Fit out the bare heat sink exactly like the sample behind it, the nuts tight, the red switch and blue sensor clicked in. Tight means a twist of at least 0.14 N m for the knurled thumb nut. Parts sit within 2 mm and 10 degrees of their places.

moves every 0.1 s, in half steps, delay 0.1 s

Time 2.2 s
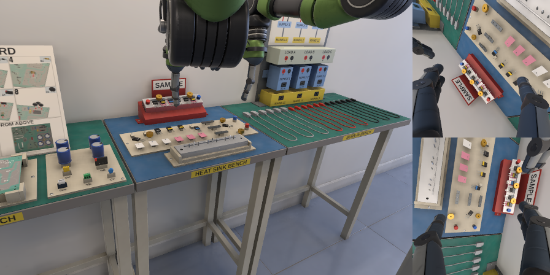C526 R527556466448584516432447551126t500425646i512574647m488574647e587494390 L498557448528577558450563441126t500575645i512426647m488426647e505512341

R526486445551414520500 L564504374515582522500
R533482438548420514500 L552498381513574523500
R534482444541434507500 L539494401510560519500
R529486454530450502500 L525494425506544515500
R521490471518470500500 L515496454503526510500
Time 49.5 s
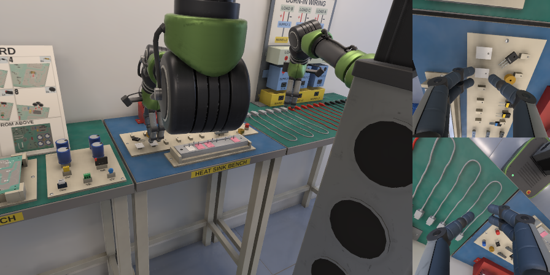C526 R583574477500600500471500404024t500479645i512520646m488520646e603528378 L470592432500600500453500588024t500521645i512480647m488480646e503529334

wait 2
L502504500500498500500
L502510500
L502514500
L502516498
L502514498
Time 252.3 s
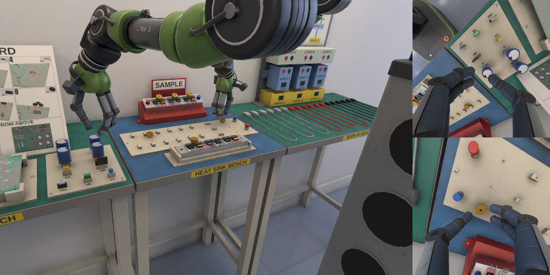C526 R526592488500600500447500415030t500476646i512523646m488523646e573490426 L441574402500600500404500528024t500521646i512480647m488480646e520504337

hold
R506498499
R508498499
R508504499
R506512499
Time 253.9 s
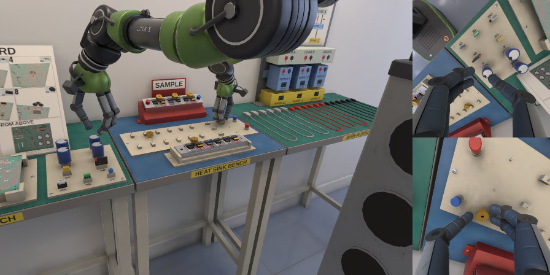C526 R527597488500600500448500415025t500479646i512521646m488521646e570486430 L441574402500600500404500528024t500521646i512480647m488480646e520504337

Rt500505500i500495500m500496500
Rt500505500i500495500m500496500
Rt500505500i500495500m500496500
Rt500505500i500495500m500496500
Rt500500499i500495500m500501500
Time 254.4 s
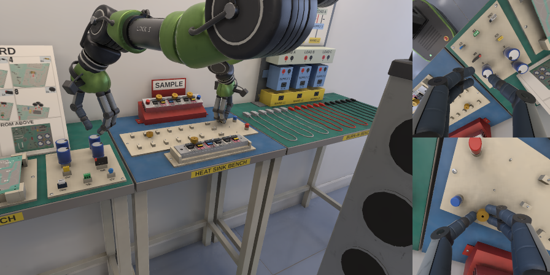C526 R527597488500600500448500415014t500485646i512515647m488517647e570486430 L441574402500600500404500528024t500521646i512480647m488480646e520504337

Rt500503499i500499500m500499500
Rt500506497i500497498m500496498
Rt500507498i500497498
Rt500505498m500496499
Rt500505498i500495498
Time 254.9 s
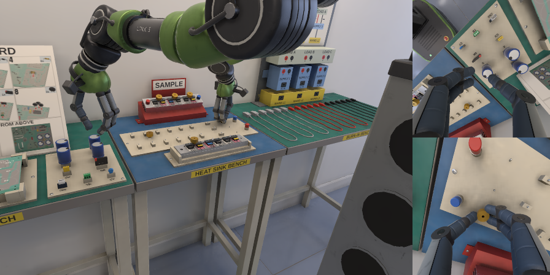C526 R527597488500600500448500415012t500486645i512515646m488516646e570486430 L441574402500600500404500528024t500521646i512480647m488480646e520504337

hold
hold
Rm500496498
R502494498
R502492498
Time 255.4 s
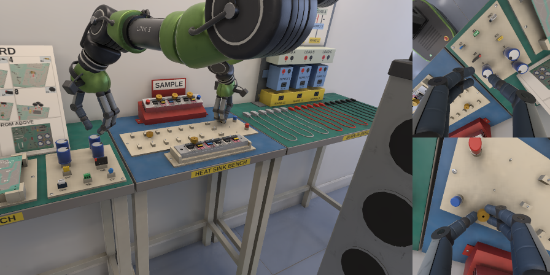C526 R527597488500600500448500415012t500486645i512514646m488516646e570486429 L441574402500600500404500528024t500521646i512480647m488480646e520504337

R502488498
R502484500
R502480500
R502472496500498500500
R499464490500494500500
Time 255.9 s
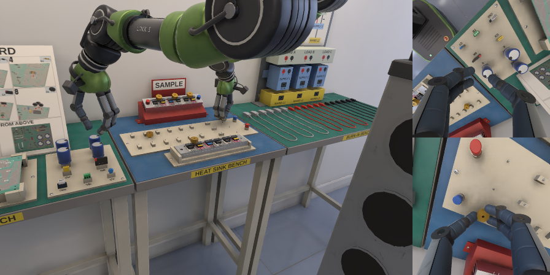C526 R527593488500600500448500414012t500486645i512514646m488516646e573490426 L441574402500600500404500528024t500521646i512480647m488480646e520504337

R496464470500478500500
R492466449500462500500
R487474427500444500500
R484478413500432502500t500506498i500494498m500495499
R483482405500426502500t500507498
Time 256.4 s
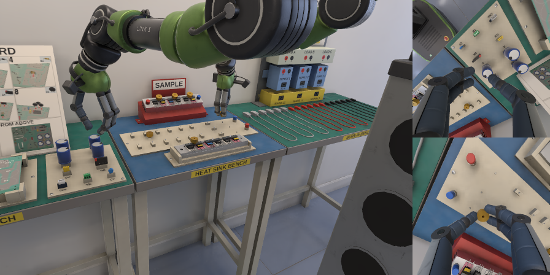C526 R525587477501600500476500403012t500486645i512514646m488516646e585498413 L441573402500600500404500528024t500521646i512480647m488480646e520504337

R483484403500424502500i500493498
R481484404500424500500m500494498
R481484406500424500500
R481484406498424500500
R481484404498426502500
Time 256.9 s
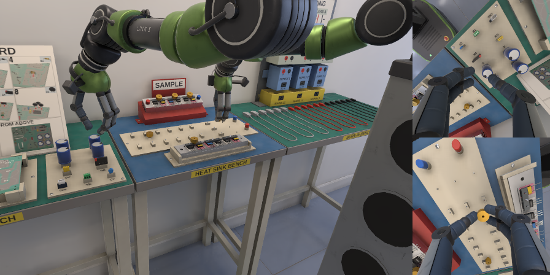C526 R520583456501600500533500405012t500486645i512514646m488516646e599503401 L441574402500600500404500528024t500521646i512480647m488480646e519504337

R481488406498426502500
R483492407498428502500
R484496417498434500500
R485498427498442500500
R487500441500454500500
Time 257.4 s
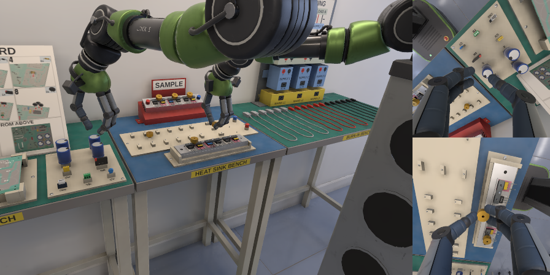C526 R515582437501600500575500434012t500486645i512514646m488516646e607504396 L441573402500600500404500528024t500521646i512480647m488480646e519504337

R492504453498464502500
R494508470498478502500
R500512486
R502512496
R502510498
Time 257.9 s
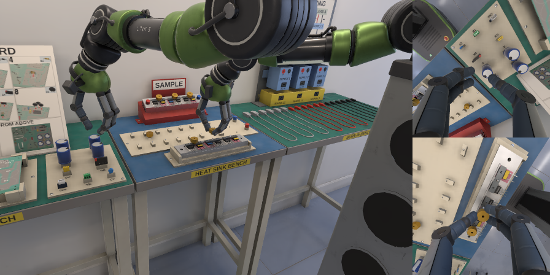C526 R514584431500600500585500448012t500486645i512514646m488516646e608504395 L441573402500600500404500528024t500521646i512480647m488480646e519504337

hold
hold
hold
R502500500
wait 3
R504500500
R506502501
R506506501
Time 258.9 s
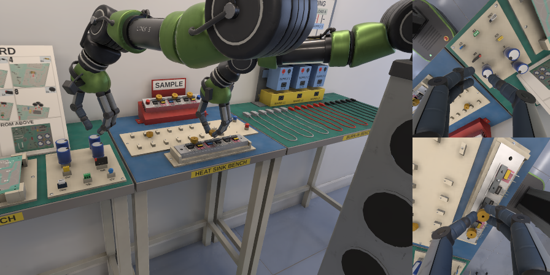C526 R514585431500600500585500448012t500486645i512514646m488516646e608504395 L441574402500600500404500528024t500521646i512480647m488480646e519504337

R506510499
R504510500
R504510500
R502506500
hold
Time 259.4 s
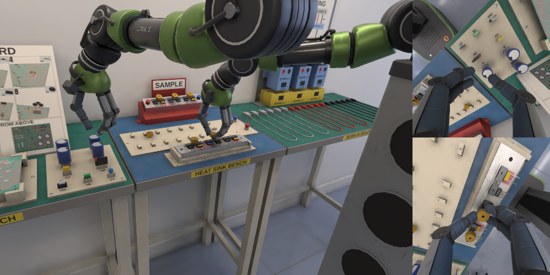C526 R515587431500600500585500448011t500486645i512514646m488515646e607504396 L441574402500600500404500528024t500521646i512480647m488480646e519504337

hold
hold
R502500500500518500500m500496499
R502500500500542500500t500506498i500495498
R504500500500574498500t500505498i500496498m500497499
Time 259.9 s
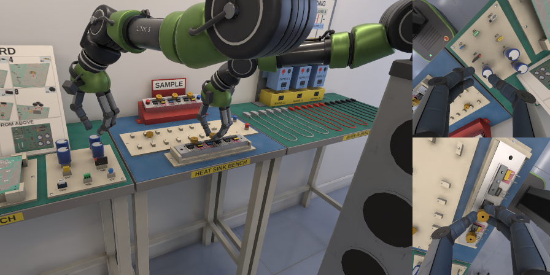C526 R515587431500600500580499440012t500486645i512513646m488516646e607504396 L441574402500600500404500528024t500521646i512480647m488480646e519504337

R504500500500598500500t500504498i500497498
R504500502502616500500t500504499i500498499m500498500
R504500502502628500500
R504500502502634500500
R504500500502636500500m500497499
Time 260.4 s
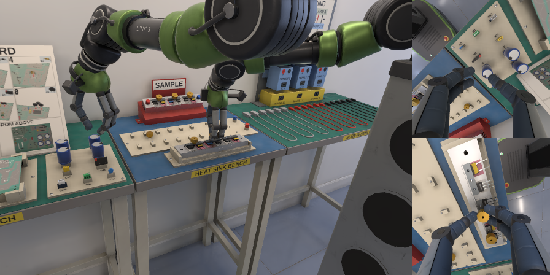C526 R515587431500600499508499400012t500486645i512513646m488516647e597503397 L441573402500600500404500528024t500521646i512480647m488480646e519504337

R504500500502638500500
R504500498500638498500t500503499
R504498498500638498500
R504498498500636498500
R504498498500636498500
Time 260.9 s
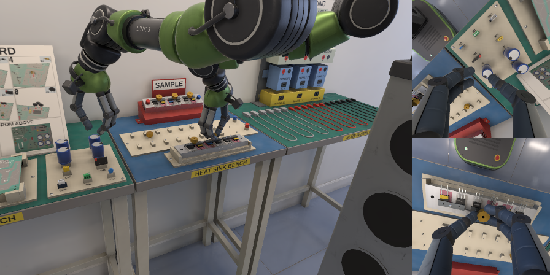C526 R516587431499600500419500442012t500486645i512514646m488517647e580498402 L441574402500600500404500528024t500521646i512480647m488480646e519504337

R504500496498636500500
R504500496498638500500
R502500498498638500500
R502498498498638500500
R502500498498638500500
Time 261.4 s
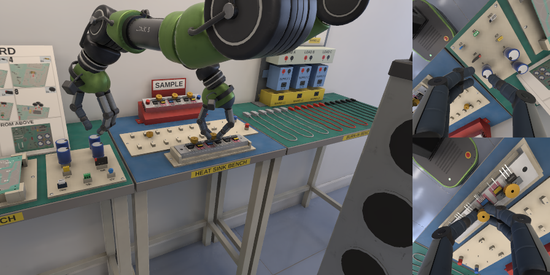C526 R516587430500600501408499539012t500486645i512514646m488517647e573495409 L441574402500600500404500528024t500521646i512480647m488480646e519504337

R500500498498638502500
R500500498498638502500
R500500498498638502500
R500500500498640504500
R500500500498640504500
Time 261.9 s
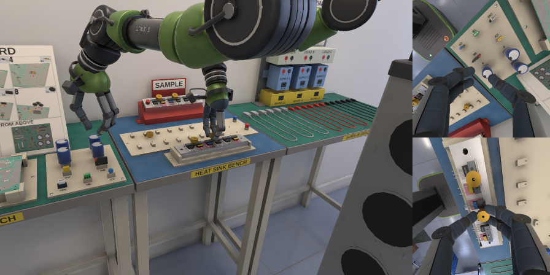C526 R515587430501600501485499599012t500486645i512514646m488516646e583499409 L441574402500600500404500528024t500521646i512480647m488480646e519504337

R500500500498640504500
R500500500498638504500
R500500502500638504500
R500500502500640504500
R502500502500640504500
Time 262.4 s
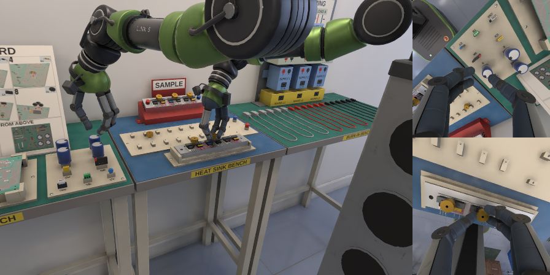C526 R515587430502600501577498563012t500485646i512513646m488515646e599503401 L441574402500600500404500528024t500521646i512480647m488480646e519504337

R502498502500630504500
R502498502502616504500i500499500
R502498502502602504500
R500498500502570504500
hold
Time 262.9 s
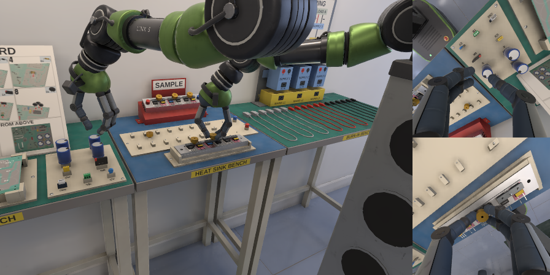C526 R515587431502600500599498486012t500485646i512513646m488515646e607504396 L441574402500600500404500528024t500521646i512480647m488480646e519504337

hold
R500500500500504502500
hold
hold
hold
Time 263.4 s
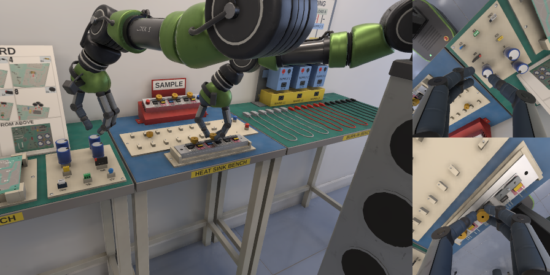C526 R515587431501600500598499480012t500485646i512514646m488516646e607504396 L441573402500600500404500528024t500521646i512480647m488480646e519504337

R502498500500494502500t500502499i500499500m500499500
R502496500500484500500t500499500i500499500m500499500
R504496498502456500500t500498500i500501500m500501500
R502496498500428500500t500497500i500503500m500503500
R502496496500402500500t500496500i500504500m500505500
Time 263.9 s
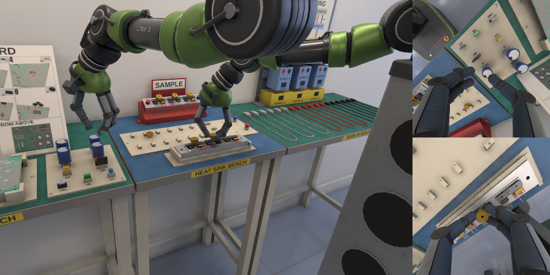C526 R515587431501600500600499502016t500483646i512515646m488516646e607504396 L441574402500600500404500528024t500521646i512480647m488480646e519504337

R500496496498384502500i500504500
R502496496500374502500t500497500m500501500
R502496498498370502500
R502498498498370500500i500501500
R504498498498370500500i500501500m500501500
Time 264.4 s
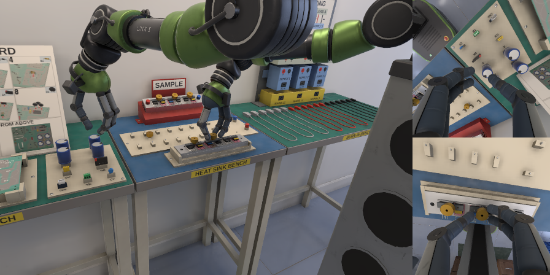C526 R515587430500600501560499580023t500479646i512519646m488519646e597503403 L441573402500600500404500528024t500521646i512480647m488480646e519504337

R504498500500370500500i500501500m500501500
R506498499500368498500
R506498499500368498500
R506498499500368498500
R506498501500370498500
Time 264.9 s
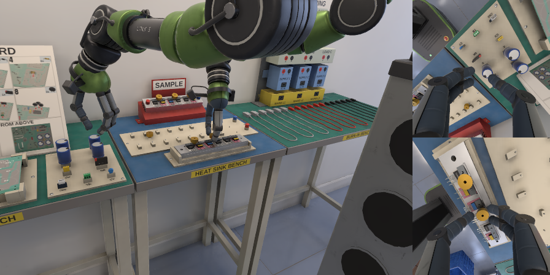C526 R516587430498600500466499594024t500479646i512519646m488520646e582498410 L441574402500600500404500528024t500521646i512480647m488480646e519504337

R504498502502370498500
R504498502502370498500
R504498502502370498500
R502498502502370498500
R502498502502370498500
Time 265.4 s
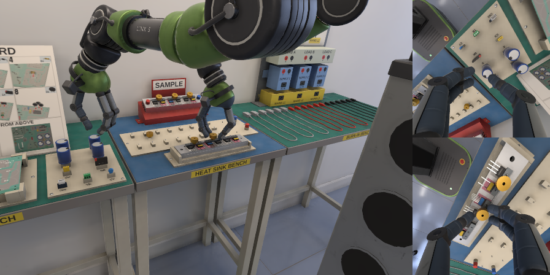C526 R516587430499600499403499525024t500479646i512519646m488520646e574495408 L441574402500600500404500528024t500521646i512480647m488480646e519504337

R502498502502368500500
R502498502502368500500
R502498502502370500500
R502498502502370500500
R502498502502370500500
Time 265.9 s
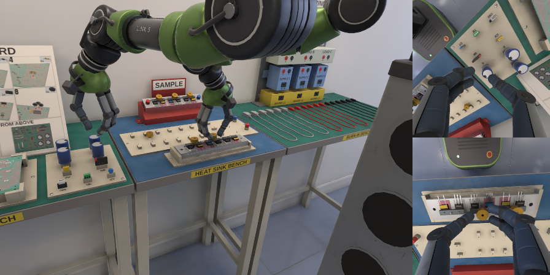C526 R516587431500600499426499433024t500479646i512519646m488520646e581499401 L441574402500600500404500528024t500521646i512480647m488480646e519504337

R500500500502370500500
R500500500500370502500
R500500498500370502500
R500498498500368502500
R500498498500368502500
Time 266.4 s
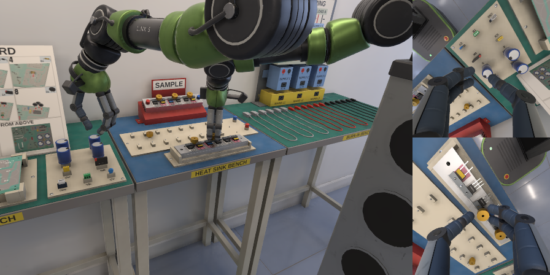C526 R515587431502600499514499401024t500479646i512519646m488520646e597503397 L441574402500600500404500528024t500521646i512480647m488480646e519504337

R500498498500374504500
R500498498498386504500
R500498498498398504500
R498498498498430504500
R500500500500462504500
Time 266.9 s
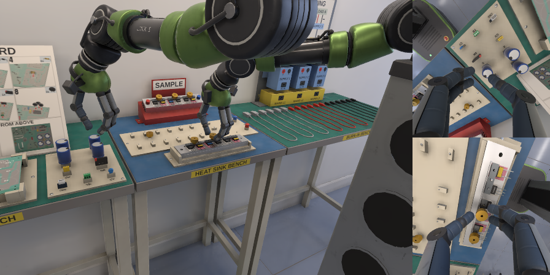C526 R515587431502600500582499443024t500479646i512519646m488520646e607504396 L441573402500600500404500528024t500521646i512480647m488480646e519504337

hold
hold
hold
Rt500504499i500497500m500497500
Rt500506499i500496500m500495500
Rt500506500i500496500
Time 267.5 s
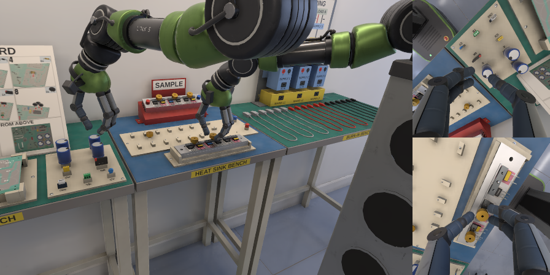C526 R515587431500600500585500448020t500481645i512518646m488518647e608504395 L441573402500600500404500528024t500521646i512480647m488480646e519504337

Rt500505500i500496500m500495500
Rt500499500i500496500m500499500
Ri500495500
Rt500504499i500499500m500497499
Rt500506498i500499499
R500498500500502500500t500505499
R502498500500518500500i500498499m500497499
R502498500500538500500
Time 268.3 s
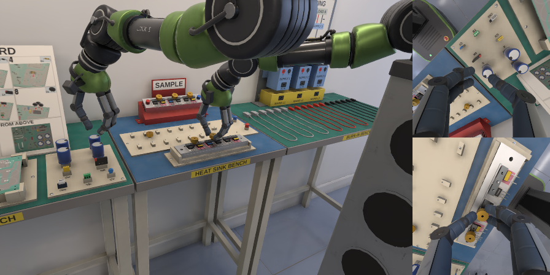C526 R515587431501600500585500447014t500484645i512515646m488516647e607504396 L441574402500600500404500528024t500521646i512480647m488480646e519504337

R504500500500570500500
R504500500500594500500
R504498500502616500500
R502498500502628500500t500504499m500496499
R502498500502634500500
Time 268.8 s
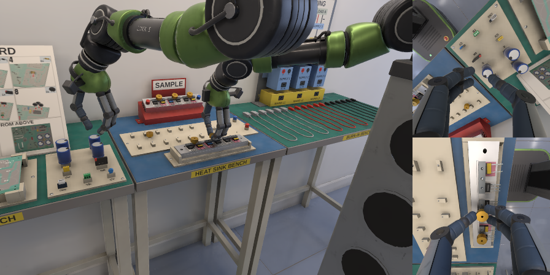C526 R515587431501600499539499408014t500484645i512513646m488516647e600504397 L441573402500600500404500528024t500521646i512480647m488480646e519504337

R502498500502636500500t500505498i500499499m500495498
R504498500500636500500i500498499
R504498500500638500500t500504499
R504498498500638498500
R502498498500638498500
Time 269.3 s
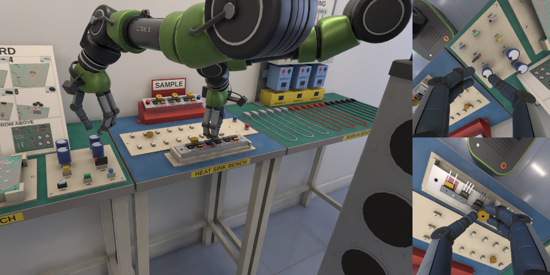C526 R516587431499600500442499419012t500486645i512514646m488516646e584500400 L441574402500600500404500528024t500521646i512480647m488480646e519504337

R502498498498636498500
R502498498498636500500
R502498498498638500500
R502498498498638500500
R502498498498638500500
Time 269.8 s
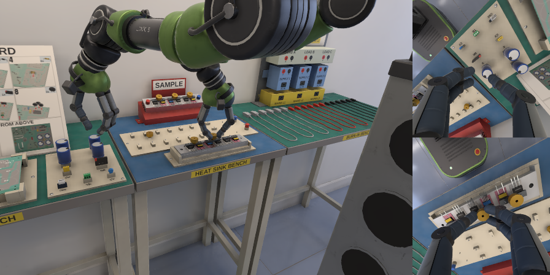C526 R516587430499600501400499507012t500486645i512514646m488515646e573495407 L441574402500600500404500528024t500521646i512480647m488480646e519504337

R502498498498638500500
R502498498498638502500
R502498500496638502500
R500498500498638502500
R500498500498638502500
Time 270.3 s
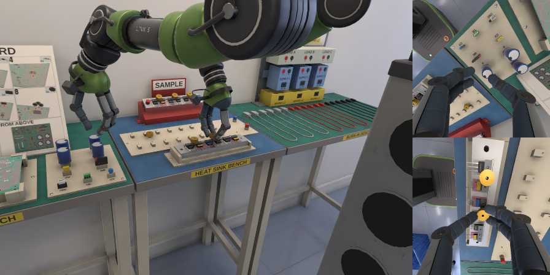C526 R515587430501600501454499589012t500485645i512514646m488515646e580497410 L441574402500600500404500528024t500521646i512480647m488480646e519504337

R500498500498640504500m500498500
R502498500498640504500
R502498500500640504500
R502500500500640504500
R502500500500640504500
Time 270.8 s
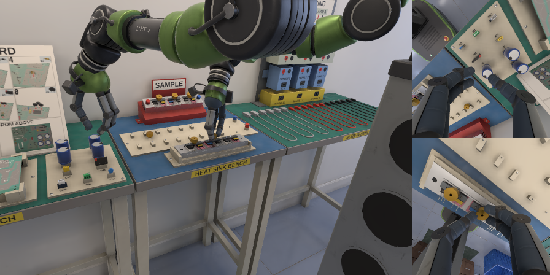C526 R515587430502600501553498585013t500484646i512514646m488514646e596503403 L441574402500600500404500528024t500521646i512480647m488480646e519504337

R502500502500638504500
R502498502500630504500
R502498502502618504500
R502498502502604504500
R500498500502574504500
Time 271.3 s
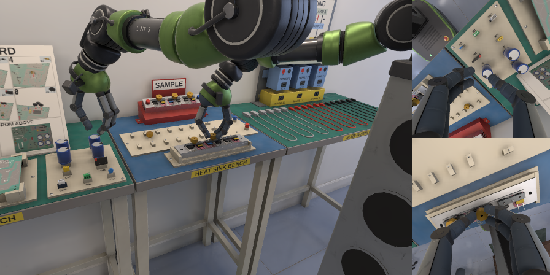C526 R515587431502600500600498505013t500484646i512513646m488514646e606504397 L441574402500600500404500528024t500521646i512480647m488480646e519504337

R502498500502540504500
hold
R502498500
hold
R502498500500500502500
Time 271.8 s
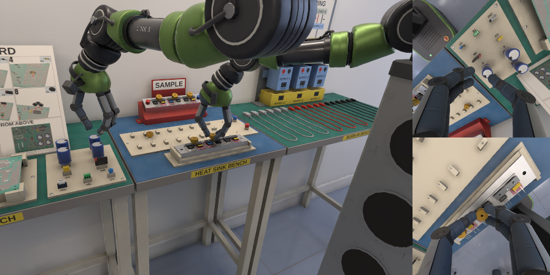C526 R515587431501600500598499480013t500484646i512513646m488514646e608504396 L441574402500600500404500528024t500521646i512480647m488480646e519504337

R502498500500498502500t500503499i500499500m500499500
R502498500500494502500t500499500i500499500m500499500
R502500500500472500500t500498500i500501500m500501500
R504500498500442500500t500497500i500503500m500503500
R502500498500414500500t500496500i500505500m500505500
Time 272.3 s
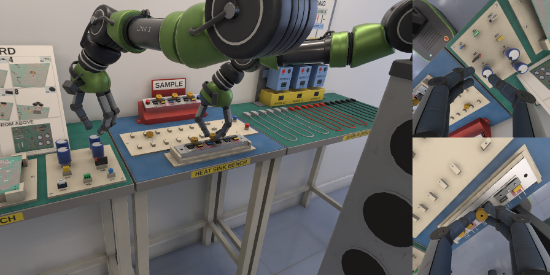C526 R515587431501600500600499495016t500482646i512514646m488515647e607504396 L441573402500600500404500528024t500521646i512480647m488480646e519504337

R500498498500392502500i500504500
R500498498498378502500t500497500m500503500
R500496498498370502500t500499500
R502498498498370500500i500501500m500501500
R502498498500370500500i500502500
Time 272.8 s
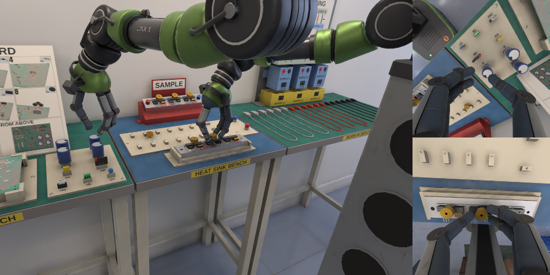C526 R515587430500600501567499574024t500478646i512518646m488519647e598503402 L441573402500600500404500528024t500521646i512480647m488480646e519504337

R502498498500370500500t500501499m500501500
R504498500500368498500
R504498500498368498500
R504498500500368498500
R504498500500370498500
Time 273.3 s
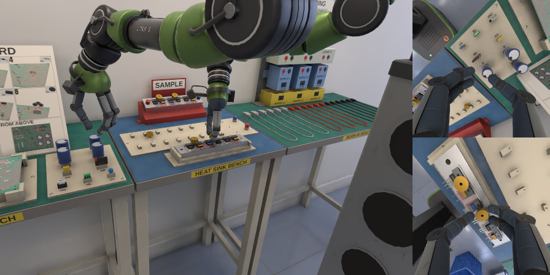C526 R515587430498600500476499597024t500479645i512520646m488520647e583498409 L441574402500600500404500528024t500521646i512480647m488480646e519504337

R506498501502370498500
R506498501502370498500
R504496502502370498500
R502496502502370498500
R502498502502370498500
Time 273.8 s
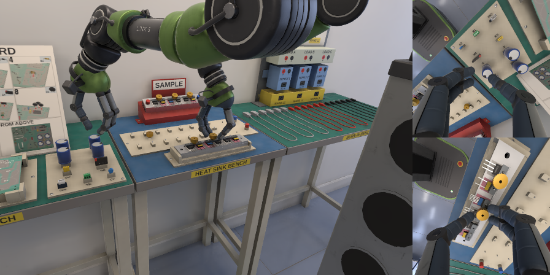C526 R516587430499600500406499534024t500479645i512520646m488520647e574495409 L441574402500600500404500528024t500521646i512480647m488480646e519504337

R504500502502368498500
R504500502502368498500
R502498500502370500500
R500498500500370500500
R502498500500370500500
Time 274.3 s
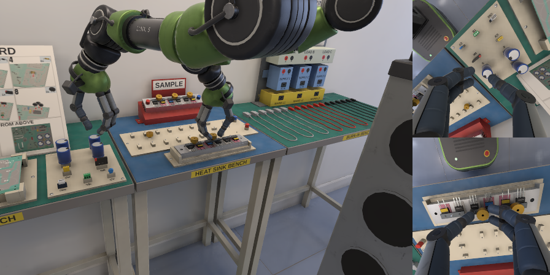C526 R516587431500600499419499441024t500479645i512520646m488520647e579498402 L441574402500600500404500528024t500521646i512480647m488480646e519504337

R502498500502370500500
R502500500502370502500
R500500500500370502500
R500500500500368502500
R500498498500368502500
